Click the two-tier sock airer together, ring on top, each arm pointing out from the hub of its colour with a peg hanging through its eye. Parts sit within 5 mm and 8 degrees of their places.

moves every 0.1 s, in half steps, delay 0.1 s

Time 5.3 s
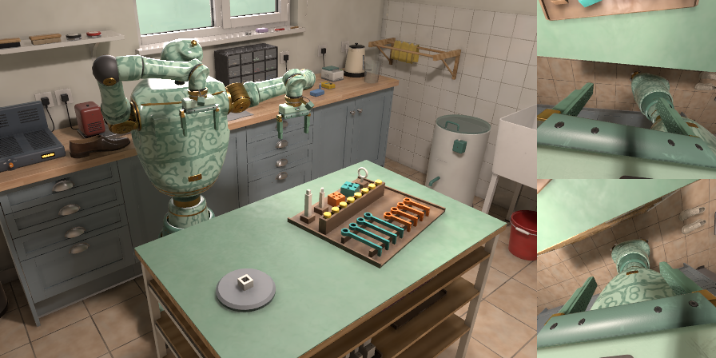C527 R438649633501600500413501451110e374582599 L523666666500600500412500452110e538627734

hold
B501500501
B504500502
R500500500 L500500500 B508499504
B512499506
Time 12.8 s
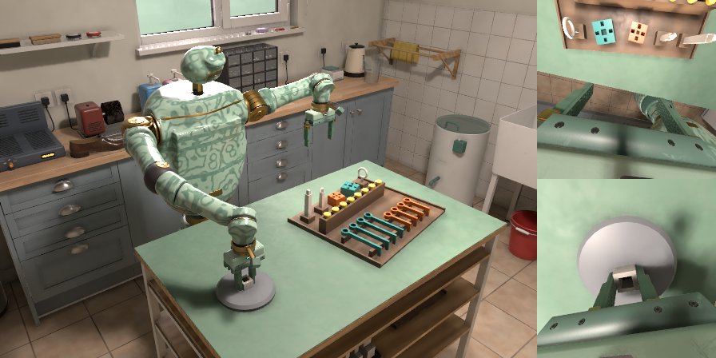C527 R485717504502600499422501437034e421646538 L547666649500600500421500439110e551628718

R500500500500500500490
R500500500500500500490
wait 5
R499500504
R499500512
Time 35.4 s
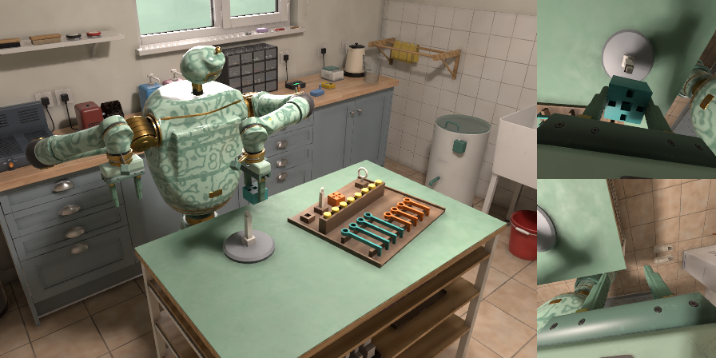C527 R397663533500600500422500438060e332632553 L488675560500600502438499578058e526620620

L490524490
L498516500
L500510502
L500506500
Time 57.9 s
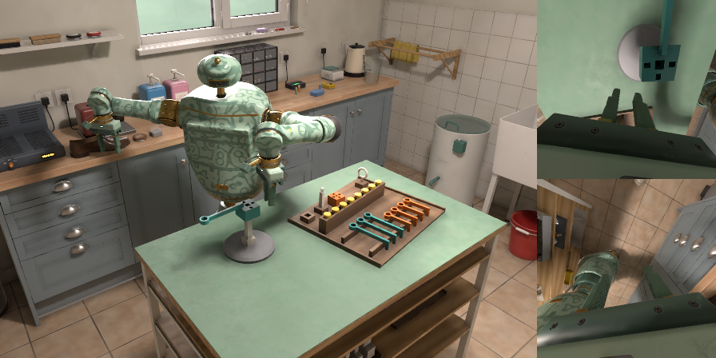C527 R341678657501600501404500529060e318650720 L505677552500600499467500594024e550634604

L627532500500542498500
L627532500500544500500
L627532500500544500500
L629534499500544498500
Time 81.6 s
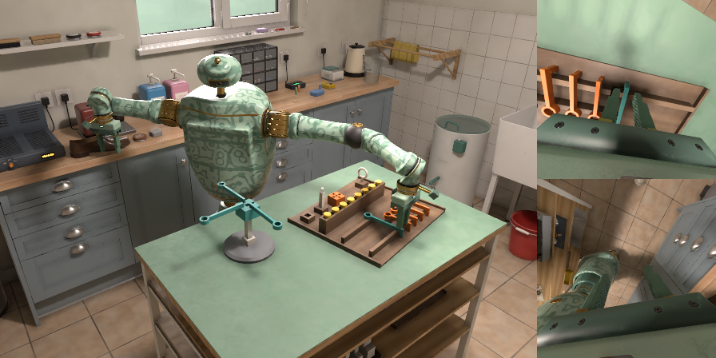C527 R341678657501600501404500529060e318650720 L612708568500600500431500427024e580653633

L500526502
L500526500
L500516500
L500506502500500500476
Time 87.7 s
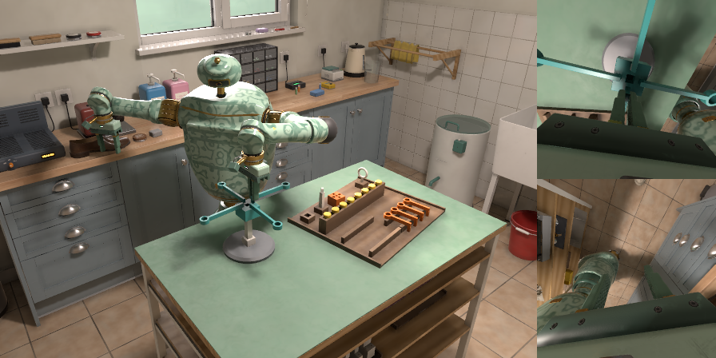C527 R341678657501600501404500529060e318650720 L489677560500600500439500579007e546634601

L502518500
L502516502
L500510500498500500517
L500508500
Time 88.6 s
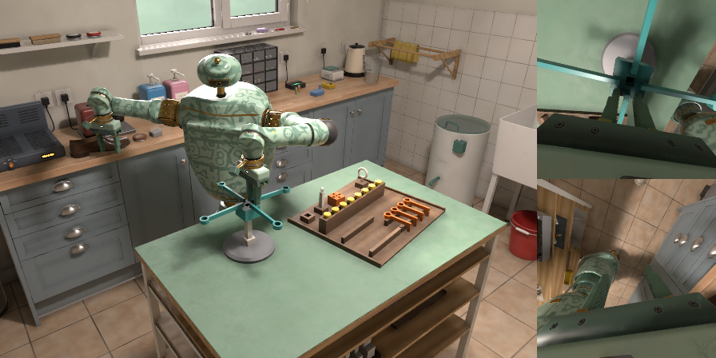C527 R341678657501600501404500529060e318650720 L489680560500600500439501579024e547636601

L500478502
L500482502
hold
hold
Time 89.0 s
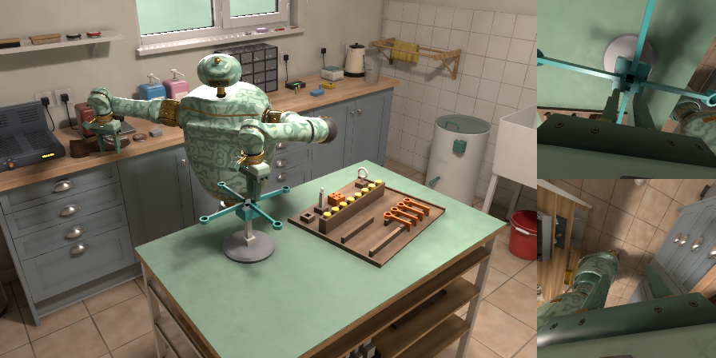C527 R341678657501600501404500529060e318650720 L489676560500600499439501579024e546634602

hold
R502494502 L502494502
R502482502e501482504 L502480502e499480506
R499464504e503466505 L502462502e496462509
R499452504e503458505 L501450504e494452511
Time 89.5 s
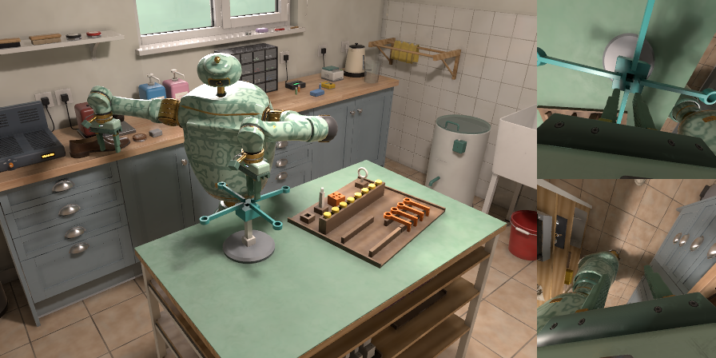C527 R341677657501600501404500529060e318648721 L489674560500600500439501579024e546632602

R501446504500500502500e504454503 L499446504e494450511
R502450502e502454502 L500450500e494452509
R500452500e502456500 L500456500e494454509
R500458500e502460498 L500460500e494456509
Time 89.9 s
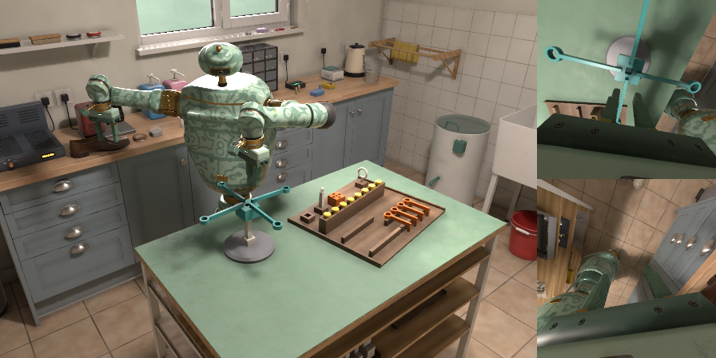C527 R341665657500600500404500528060e319638721 L489663561500600499439501579024e544621604

R498460500e502462498 L500460500e494458507
R498468500e502466500 L500468500e495466505
R500480498500500500500e502474500 L500484498e498476502
R500494498
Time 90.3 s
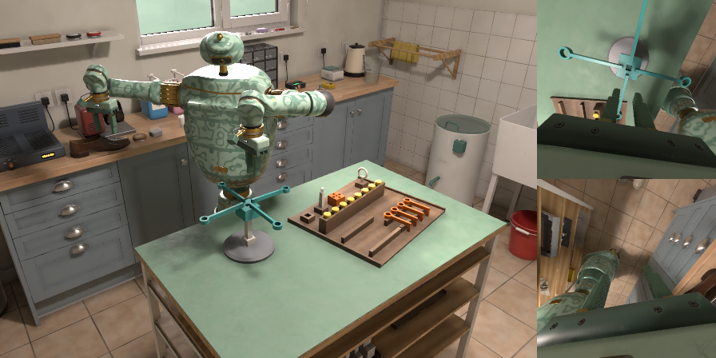C527 R341657657500600501404500528060e319629721 L489654560500600500439500579024e543612606

hold
hold
L500496500500500500500
L500498502
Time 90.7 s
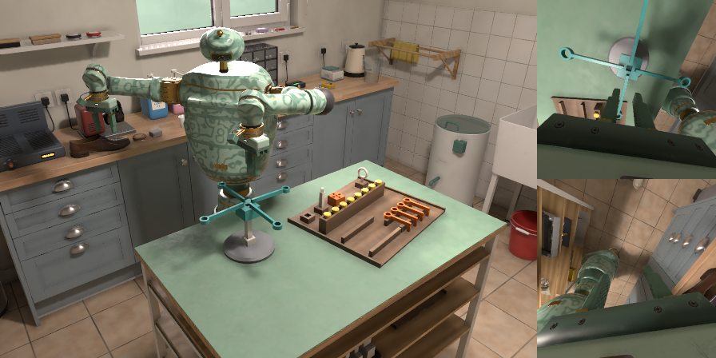C527 R341656656501600501404500528060e319628721 L489654560500600500439501579024e543611606

B501499501
B503497505
B506494511
B510491518
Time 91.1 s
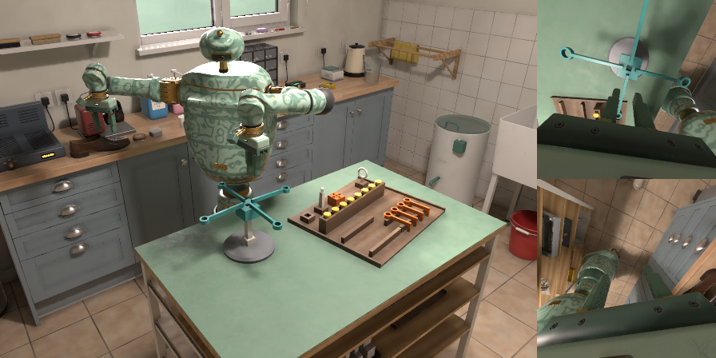C527 R341656656500600501404500528060e319628720 L489654560500600500439501579024e543610606

B514488523
B517485528
B520482533
B522480537
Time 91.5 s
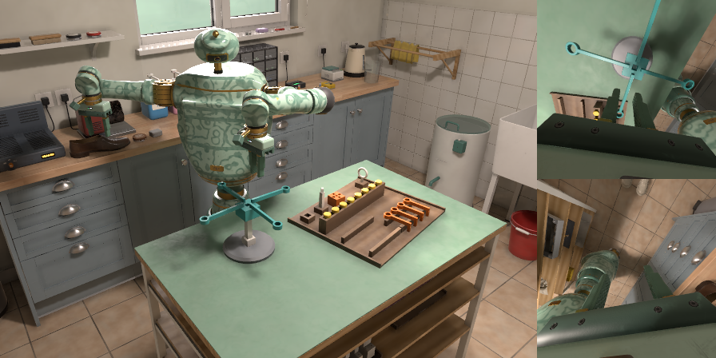C527 R338656643500600501402500521060e312628706 L493654558500600500433500575024e543611608

B524479540
B526478542
B527477545
B527476546
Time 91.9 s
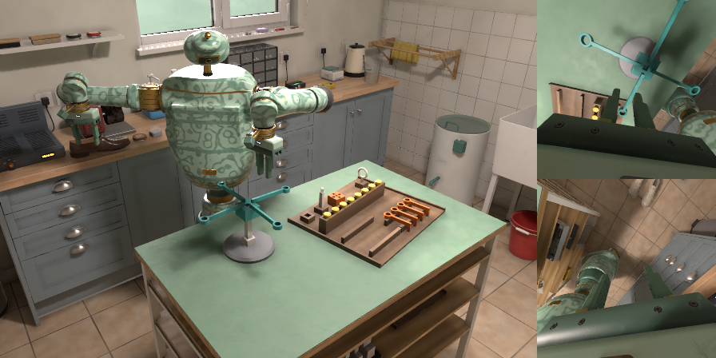C527 R335656621500600501400500509060e301628680 L499654556500600500425501566024e542610611

B528476546
B528477545
B527477544
B525478542
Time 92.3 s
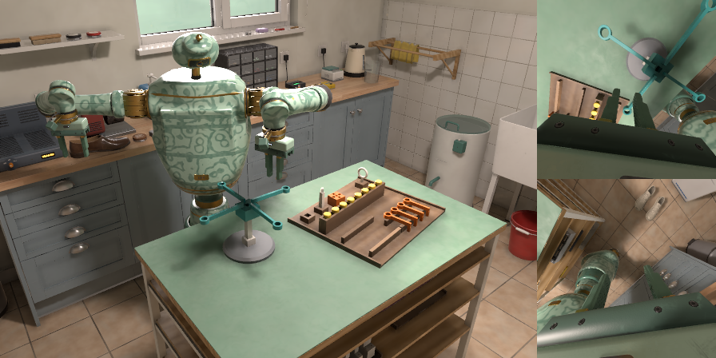C527 R334656599500600501400500497060e293628649 L505654554501600500417501556024e542610615

B523479539
B521481534
B519484531
B515487526
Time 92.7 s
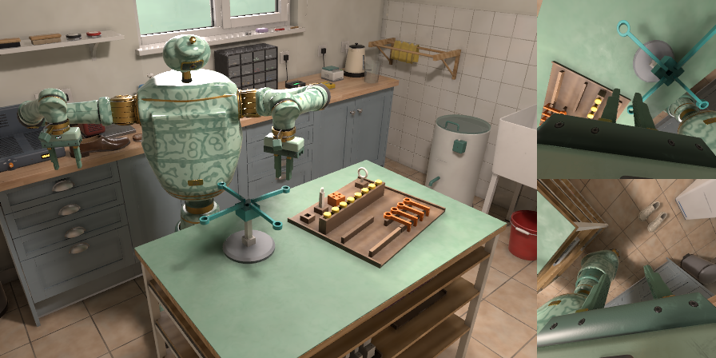C527 R337656574500600501402500483060e290628622 L513654553501600500410501544024e541610618

B512489520
B509492514
B505495508
hold
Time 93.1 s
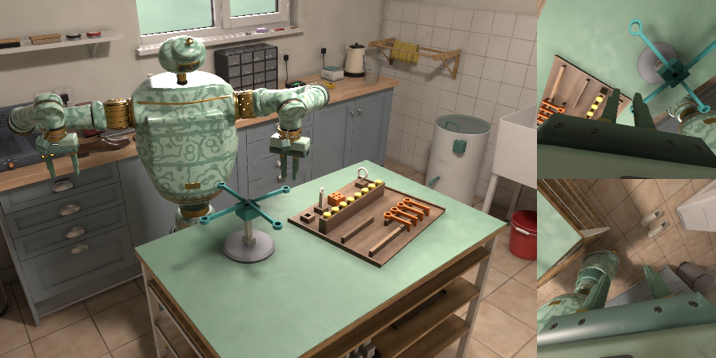C527 R340656563500600501403500477060e289628607 L516654553500600500408500538024e540610620

hold
L508508510500506500513
L519522516500516500500
L535542528500528500500
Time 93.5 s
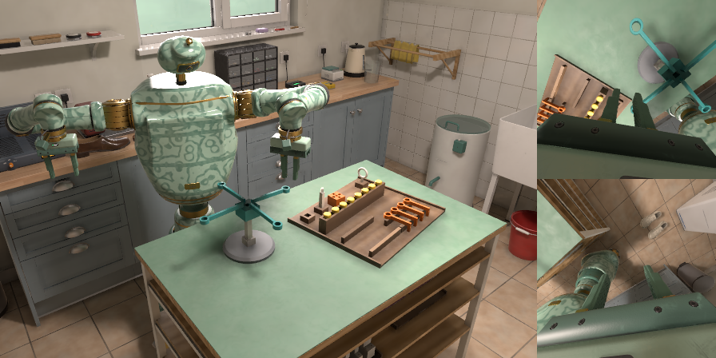C527 R340656561500600501403500476060e289628606 L517655554501600500408500539029e540611621

L553560542500540500500
L565572552500550500500
L570580558500556500500
L572582558500556500500
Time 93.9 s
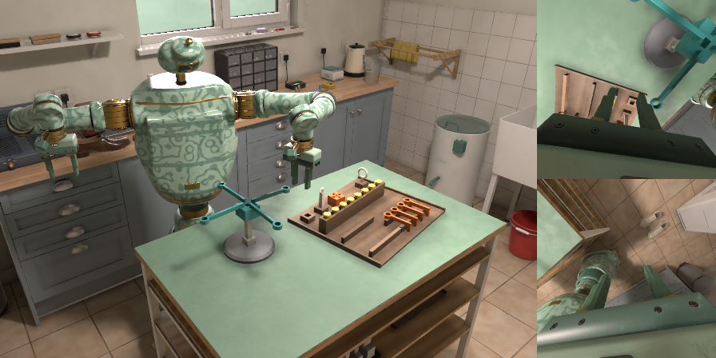C527 R340656561500600501403500476060e289628606 L528668562500600500424500565037e549621630

L570582556502556500500
L568582555502554500500
L559578549500548500500
L540568533498534500500
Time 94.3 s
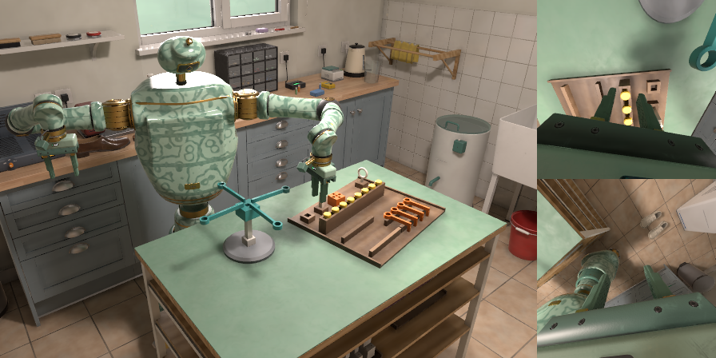C527 R340656561500600501403500476060e289628606 L543686575500600501457499590037e555633645

L521552517500518500500
L509534508
L500518502
L498508500
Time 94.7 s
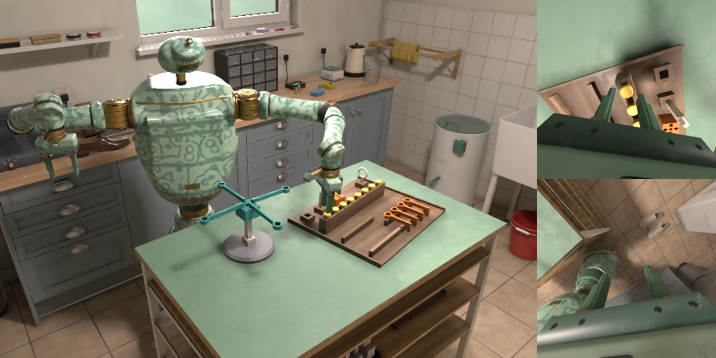C527 R340656561500600501403500476060e289628606 L549698580500600501473499596037e556637650

L498504500
L500504500
hold
hold
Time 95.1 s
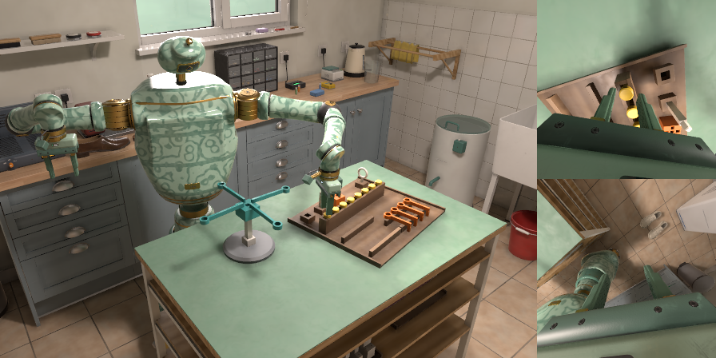C527 R340656561500600501403500476060e289628606 L549700579500600501473499596037e556637650

hold
L504506503498500498500
L507514506
L505522505
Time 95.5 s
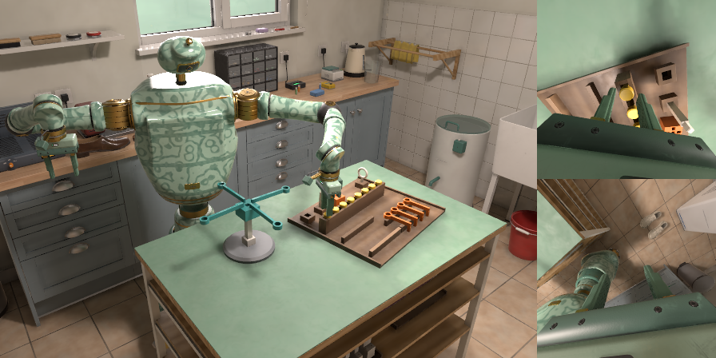C527 R340656561500600501403500476060e289628606 L550701580501600501473500596037e556637650

L504524503
L500516500
L500506500498500500463
hold
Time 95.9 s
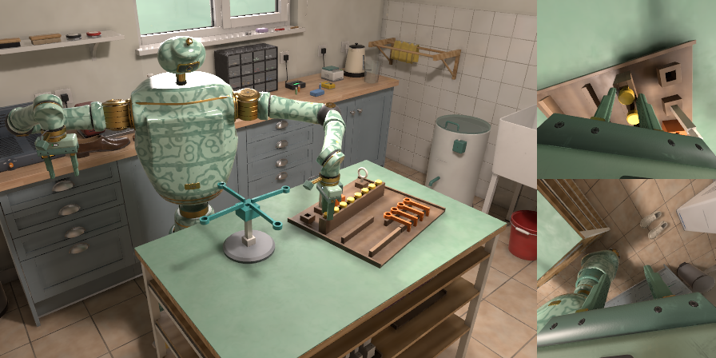C527 R340656561500600501403500476060e289628606 L550705580501600500473500596037e556639651

hold
hold
L500496500
L500482500
L500466502
